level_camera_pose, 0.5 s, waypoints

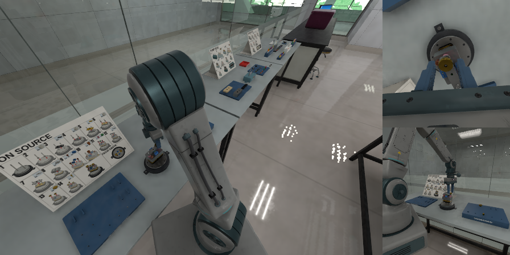R -173 553 439, 0 100 1, 54 1 -84, 36. Base. Camera 698, 0 71 71, 100 0 0
R457638360500600501554501416036 B500500500

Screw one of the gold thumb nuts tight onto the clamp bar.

R457638360500600501600500506036
